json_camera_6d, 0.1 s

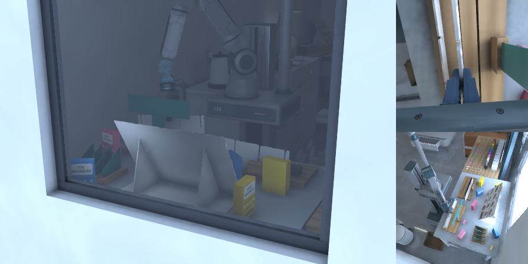R -121 -58 2186, 7 98 18, -48 19 -85, 4. Base. Camera 1507, -1 -96 -29
{"arm": {"position": [-0.121, -0.058, 2.186], "rotation": [0.873, 0.032, -0.487, -0.483, 0.192, -0.854], "gripper": 0.004}, "base": [0.000, 0.000, 0.000]}

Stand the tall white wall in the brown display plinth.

{"arm": {"position": [-0.123, -0.032, 2.197], "rotation": [0.874, 0.037, -0.485, -0.482, 0.190, -0.855], "gripper": 0.000}, "base": [0.000, 0.000, 0.000]}
